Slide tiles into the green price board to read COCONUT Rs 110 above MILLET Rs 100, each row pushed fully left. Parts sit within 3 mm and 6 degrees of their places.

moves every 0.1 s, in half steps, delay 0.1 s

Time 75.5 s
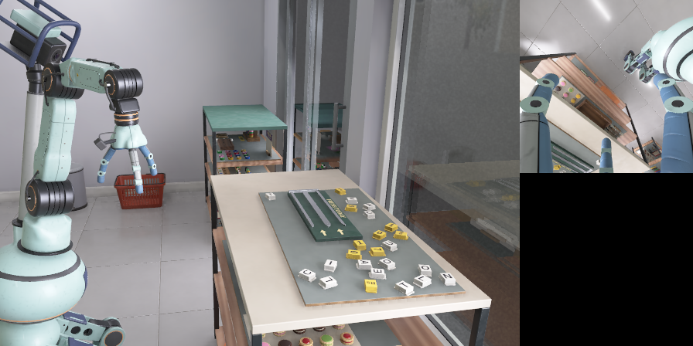C518 R417595537500600500452500588142t500418647i571541647m429541647e353539597

hold
R500496500
R500486500e497488499
R500474500e497472497
R500464500e497462497
R500456500e497460497
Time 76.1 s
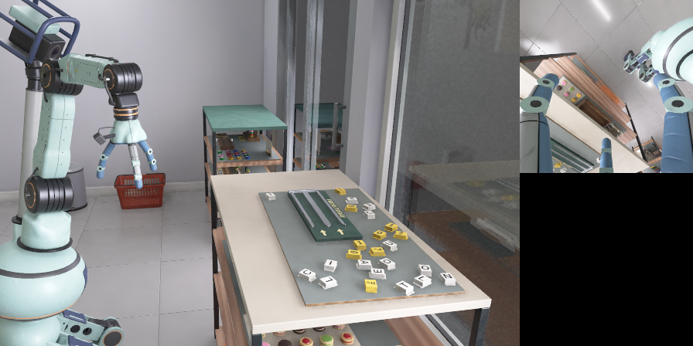C518 R416590537500600500452500588142t500418647i571541647m429541647e353534596

R500448500e499460496
R500452500e499460498
R502460499e499460498
R503462501e499458498
R501456502e497456499
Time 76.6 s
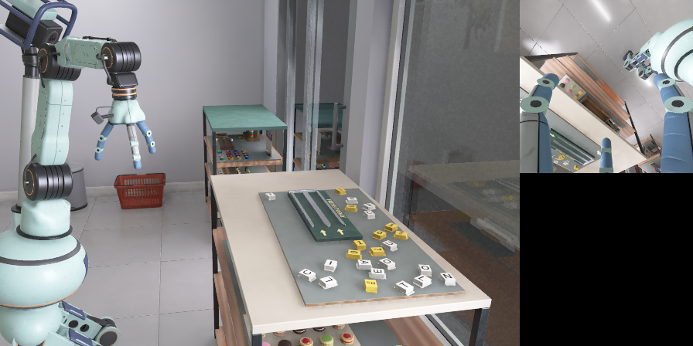C518 R417577537500600500452500588142t500418647i571541647m429541647e352522595

R500454500e497456499
R500458500e497456499
R500460500e497454499
R502458499e497452499
R502458499501500497500e497450499
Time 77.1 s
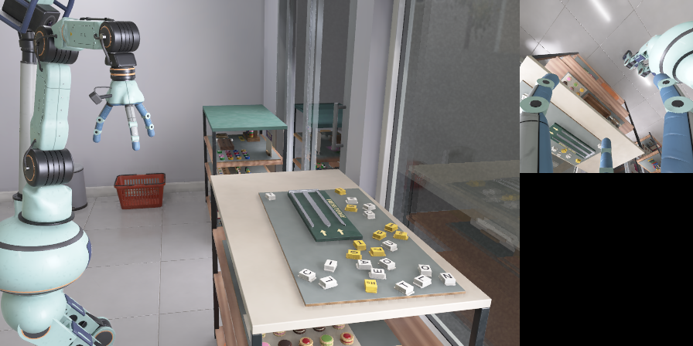C518 R417565537500600500452500588142t500418647i571541647m429541647e352510595

R501460502e496450499
R500460500500500500500e497452499
R500468500e497454497
R500478500499500503500e497458497
R500492500e497476499
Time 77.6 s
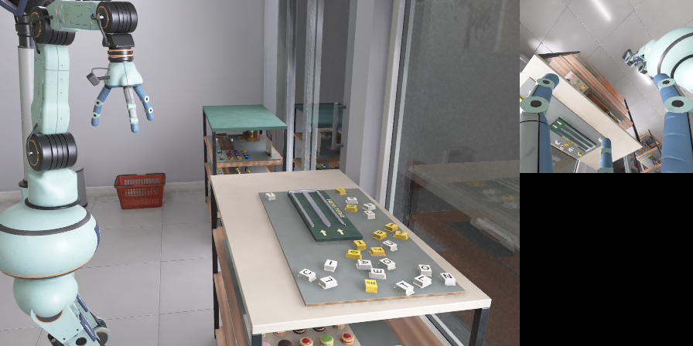C518 R417555537501600500452500588142t500418647i571541647m429541647e351497594

hold
hold
hold
hold
hold
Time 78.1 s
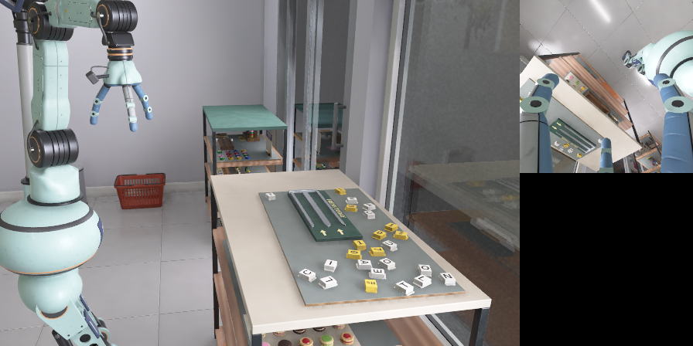C518 R416555537500600500452500588142t500418647i571541647m429541647e351497594

B501498499
B503495497
B506491495
B509487493
B512483490
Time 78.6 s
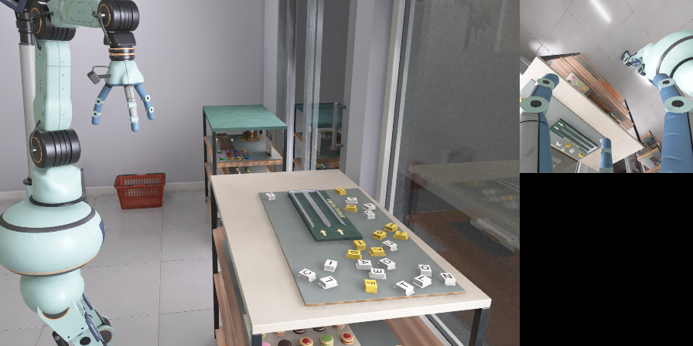C518 R419555534500600500453500588142t500418647i571541647m429541647e355496592

B514479488
B515476487
B517473485
B519470483
R502500499 B520467482
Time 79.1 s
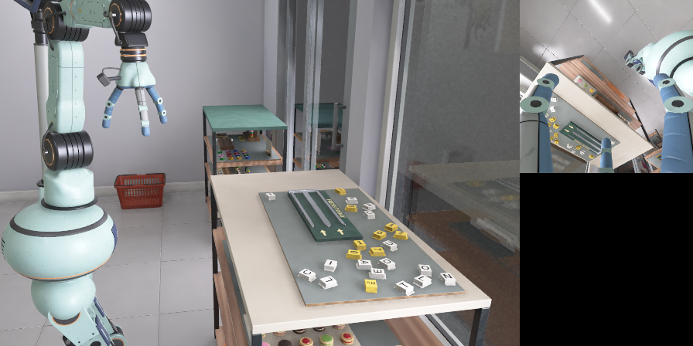C518 R431555520500600500458500591142t500418647i571541647m429541647e369496583

B522465481
B523464480
B524463479
B524462479
B524462479
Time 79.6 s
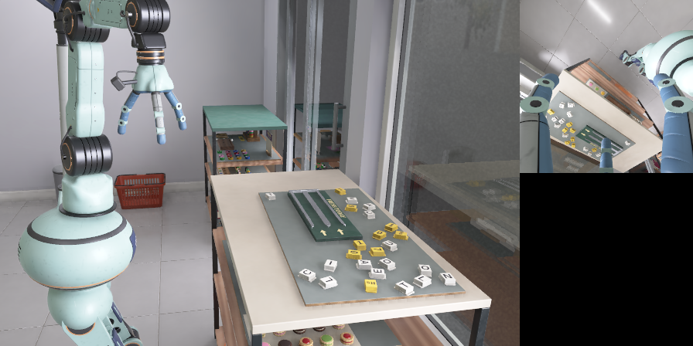C518 R445555503500600500465500594142t500418647i571541647m429541647e388496569

B524462478
B523463479
B522464480
B522465481
B521467482
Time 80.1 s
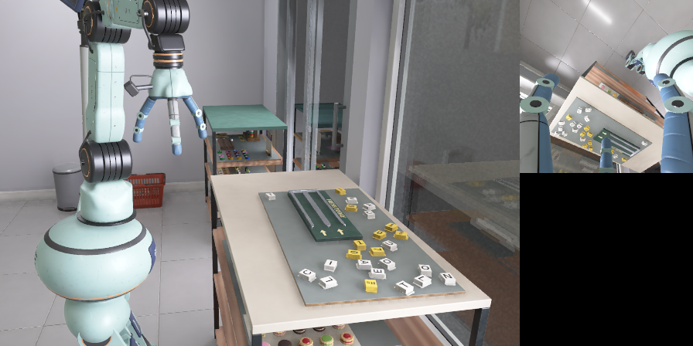C518 R457555483500600500472500596142t500418647i571541647m429541647e406496553

B520469483
B517473484
B515475486
B513479488
B512483490
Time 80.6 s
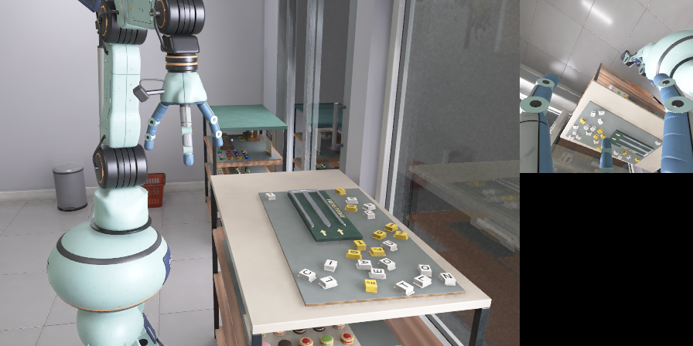C518 R466555466500600500478500598142t500418647i571541647m429541647e419496541

B509486492
B506490495
B504494497
hold
hold
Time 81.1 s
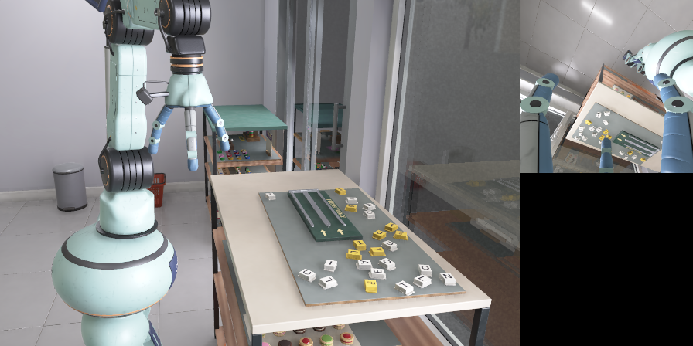C518 R468555462500600500480500598142t500418647i571541647m429541647e423496537

hold
hold
hold
hold
hold
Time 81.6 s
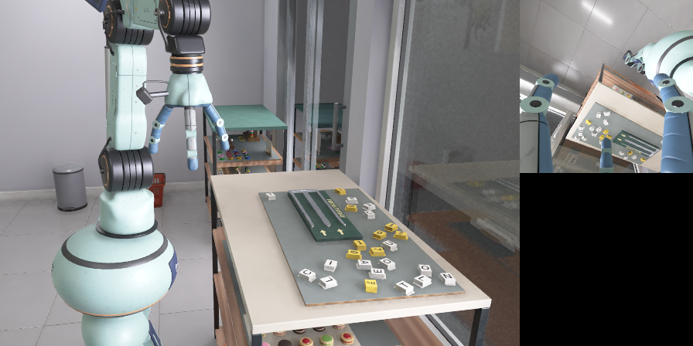C518 R468555463500600500480500598142t500418647i571541647m429541647e423496537

R503504503t500502500i498499500m502499500
R511512509500502500500t500512500i490494500m510494500
R526528523503504501500i490494500m510494500
R541544537503506501500t500510499i491495499m509495499
R553558548503508503500t500507499i491495499m509495499
R562566556503510503500t500505500i490495500m510495500
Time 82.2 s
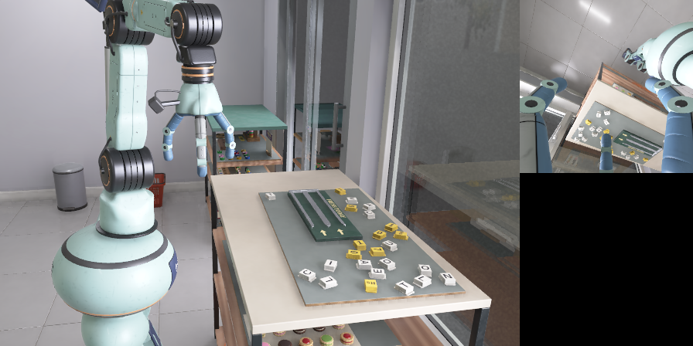C518 R475563469499600501483499599120t500432646i559534647m441534647e423497537

R567574559503510503500t500505500i489494500m511494500
R567576559501510502500t500506500i489494500m511494500
R565578559501510502500t500508500i490494500m510494500
R565580561501510502500t500509500i490494500m510494500
R567582559501510502500t500509500i490494500m510494500
